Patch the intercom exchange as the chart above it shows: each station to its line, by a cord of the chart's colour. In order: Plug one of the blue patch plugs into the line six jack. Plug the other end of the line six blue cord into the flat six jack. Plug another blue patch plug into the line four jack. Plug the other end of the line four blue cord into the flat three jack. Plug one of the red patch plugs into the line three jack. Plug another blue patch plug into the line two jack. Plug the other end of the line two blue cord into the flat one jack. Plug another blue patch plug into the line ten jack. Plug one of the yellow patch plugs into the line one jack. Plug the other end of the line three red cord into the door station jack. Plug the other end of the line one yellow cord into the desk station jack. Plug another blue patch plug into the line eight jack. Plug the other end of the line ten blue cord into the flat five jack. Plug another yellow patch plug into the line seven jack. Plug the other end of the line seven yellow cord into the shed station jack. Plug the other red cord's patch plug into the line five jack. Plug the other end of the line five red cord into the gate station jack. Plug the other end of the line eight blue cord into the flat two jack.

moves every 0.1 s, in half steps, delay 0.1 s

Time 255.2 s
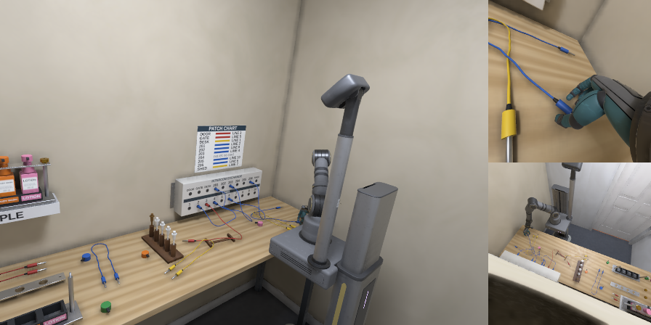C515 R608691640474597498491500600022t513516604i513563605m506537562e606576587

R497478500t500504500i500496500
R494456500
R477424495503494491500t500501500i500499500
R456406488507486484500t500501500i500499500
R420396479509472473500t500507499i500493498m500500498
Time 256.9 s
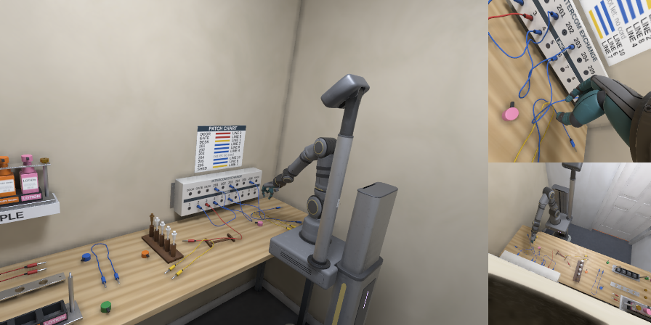C515 R547648623500597525423484562015t513520604i513558605m505537562e597554546

R409458473513468515500
R430468480510476513500
R450478485507484510500
R470486491
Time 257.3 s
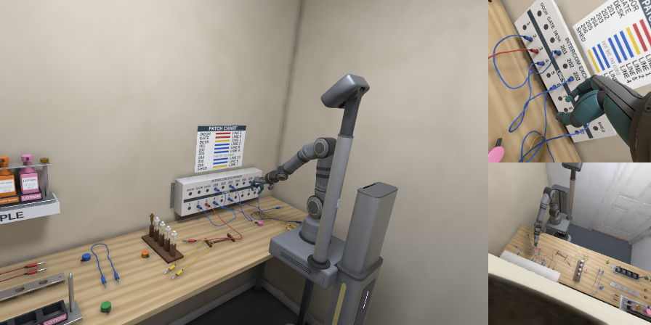C515 R531641618487594532415473544015t513520604i513558605m505537562e597554545

R486492497503494503500
hold
hold
hold
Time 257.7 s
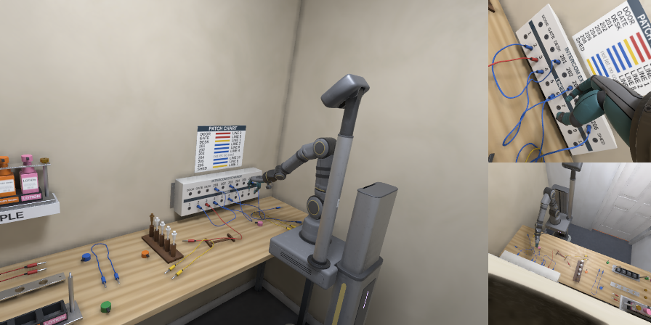C515 R527639617483593533413470540015t513520604i513558605m505537562e596554545

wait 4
R501500501
hold
hold
B500496500
B500485500
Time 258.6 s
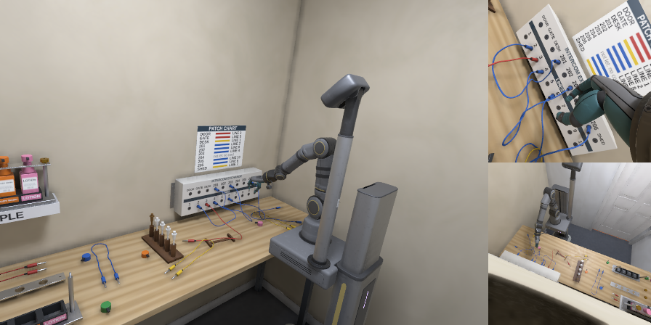C515 R527639617483593533413470539015t513520604i513558605m505537562e596554545

B499470500
B499456501
B499446501
B499441501
